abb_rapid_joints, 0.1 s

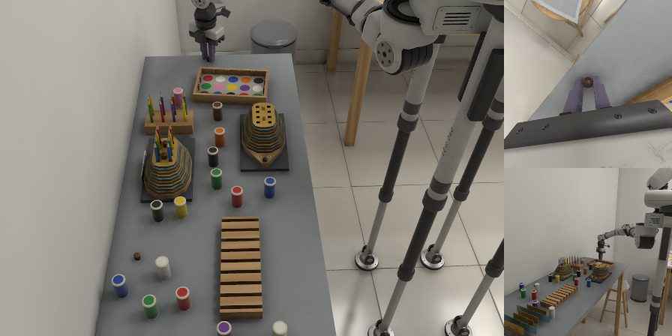R joints 65 97 -124 53 117 -68 -74, 727 -460 18, 0 -1 -100, -81 58 0, 19. Torso joints 660. Base. Camera 635 1041 1032, -3 -69 -72, -100 4 0
MoveAbsJ [65.1,96.5,-124.2,52.9,117.0,-67.8,-73.9], vmax, fine, tool0;
g_MoveTo 19.0;
Set_torso [660.0];
Set_base [0.0,0.0,0.0];

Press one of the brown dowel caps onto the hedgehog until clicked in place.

MoveAbsJ [65.1,96.5,-124.2,53.0,116.9,-67.8,-73.7], vmax, fine, tool0;
g_MoveTo 11.1;
